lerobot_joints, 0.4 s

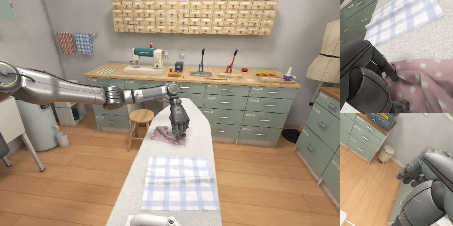R joints 121 7 36 13 -115 27, 708 44 1567, 0 0 -100, 100 0 0, 114, tips 18 -13 147, 25 124 148, 5 125 149, -15 125 145, -33 123 122. L joints 31 54 53 85 -92 -83, 616 621 896, 0 -1 -100, -42 91 -1, 24, tips 18 -28 147, 18 -86 149, 8 -52 88, -12 -48 79, -26 -47 71. Torso joints 772. Camera 686 -169 1469, -12 87 -48, 99 14 1
{"right_j1.pos": 120.9, "right_j2.pos": 6.7, "right_j3.pos": 35.8, "right_j4.pos": 13.4, "right_j5.pos": -115.2, "right_j6.pos": 27.0, "right_grip.pos": 100, "right_thumb_x.pos": 17.7, "right_thumb_y.pos": -12.6, "right_thumb_z.pos": 147.0, "right_index_x.pos": 25.1, "right_index_y.pos": 124.1, "right_index_z.pos": 148.4, "right_middle_x.pos": 4.7, "right_middle_y.pos": 124.6, "right_middle_z.pos": 149.1, "right_ring_x.pos": -14.9, "right_ring_y.pos": 125.1, "right_ring_z.pos": 144.7, "right_little_x.pos": -33.4, "right_little_y.pos": 122.9, "right_little_z.pos": 122.4, "left_j1.pos": 30.7, "left_j2.pos": 54.4, "left_j3.pos": 52.7, "left_j4.pos": 85.1, "left_j5.pos": -92.0, "left_j6.pos": -83.3, "left_grip.pos": 21, "left_thumb_x.pos": 18.1, "left_thumb_y.pos": -27.7, "left_thumb_z.pos": 146.9, "left_index_x.pos": 17.6, "left_index_y.pos": -86.1, "left_index_z.pos": 148.5, "left_middle_x.pos": 7.8, "left_middle_y.pos": -52.0, "left_middle_z.pos": 88.2, "left_ring_x.pos": -11.8, "left_ring_y.pos": -47.8, "left_ring_z.pos": 78.9, "left_little_x.pos": -25.6, "left_little_y.pos": -46.6, "left_little_z.pos": 71.4, "t1.pos": 771.6}

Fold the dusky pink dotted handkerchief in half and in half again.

{"right_j1.pos": 120.9, "right_j2.pos": 6.7, "right_j3.pos": 35.6, "right_j4.pos": 13.4, "right_j5.pos": -115.2, "right_j6.pos": 27.0, "right_grip.pos": 100, "right_thumb_x.pos": 17.7, "right_thumb_y.pos": -12.6, "right_thumb_z.pos": 147.0, "right_index_x.pos": 25.1, "right_index_y.pos": 124.1, "right_index_z.pos": 148.4, "right_middle_x.pos": 4.7, "right_middle_y.pos": 124.6, "right_middle_z.pos": 149.1, "right_ring_x.pos": -14.9, "right_ring_y.pos": 125.1, "right_ring_z.pos": 144.7, "right_little_x.pos": -33.4, "right_little_y.pos": 122.9, "right_little_z.pos": 122.4, "left_j1.pos": 30.5, "left_j2.pos": 54.0, "left_j3.pos": 53.7, "left_j4.pos": 84.9, "left_j5.pos": -91.6, "left_j6.pos": -82.4, "left_grip.pos": 59, "left_thumb_x.pos": 18.1, "left_thumb_y.pos": 5.0, "left_thumb_z.pos": 145.3, "left_index_x.pos": 17.8, "left_index_y.pos": -109.6, "left_index_z.pos": 147.6, "left_middle_x.pos": 7.7, "left_middle_y.pos": -51.9, "left_middle_z.pos": 88.2, "left_ring_x.pos": -11.6, "left_ring_y.pos": -47.9, "left_ring_z.pos": 79.4, "left_little_x.pos": -25.0, "left_little_y.pos": -46.7, "left_little_z.pos": 71.7, "t1.pos": 771.5}
